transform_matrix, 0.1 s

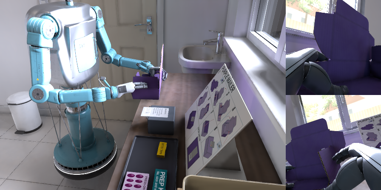R 479 -78 73, 23 89 -40, 92 -6 38, 90, tips 16 -7 124, 21 99 126, 4 98 126. L 537 144 25, 28 -85 -44, -86 -2 -50, 50, tips 21 -16 124, 20 -81 125, 4 -81 125. Base. Camera 870 -1091 586, -30 84 -46, 95 32 -4
right matrix: -0.313 0.922 0.226 0.479 0.452 -0.065 0.890 -0.078 0.835 0.381 -0.396 0.073; gripper: 0.090; thumb: 0.016 -0.007 0.124; index: 0.021 0.099 0.126; middle: 0.004 0.098 0.126
left matrix: -0.419 -0.864 0.280 0.537 -0.520 -0.024 -0.854 0.144 0.744 -0.503 -0.439 0.025; gripper: 0.050; thumb: 0.021 -0.016 0.124; index: 0.020 -0.081 0.125; middle: 0.004 -0.081 0.125
base: 0.000 0.000 0.000

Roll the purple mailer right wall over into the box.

right matrix: -0.328 0.921 0.209 0.482 0.458 -0.039 0.888 -0.078 0.826 0.387 -0.409 0.072; gripper: 0.088; thumb: 0.015 -0.005 0.125; index: 0.021 0.098 0.125
left matrix: -0.424 -0.862 0.276 0.536 -0.527 -0.013 -0.850 0.142 0.736 -0.506 -0.449 0.022; gripper: 0.053; thumb: 0.015 -0.013 0.125; index: 0.021 -0.081 0.125
